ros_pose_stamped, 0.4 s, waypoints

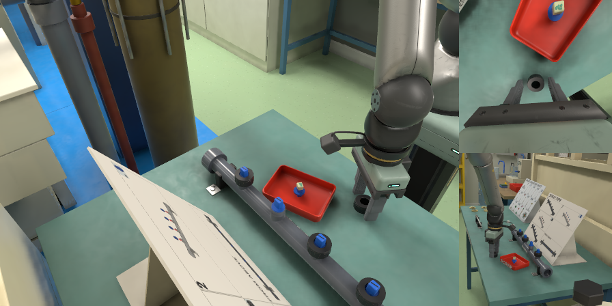R 396 70 18, -1 0 -100, -55 -83 0, 52. Camera 814 249 515, -41 -61 -68, -80 59 -4
pose: {position: {x: 0.3958, y: 0.0700, z: 0.0184}, orientation: {x: -0.957, y: 0.289, z: 0.003, w: 0.001}}
gripper: {position: 0.0521}

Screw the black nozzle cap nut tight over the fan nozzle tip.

pose: {position: {x: 0.3955, y: 0.0703, z: 0.0142}, orientation: {x: -0.957, y: 0.289, z: 0.002, w: 0.001}}
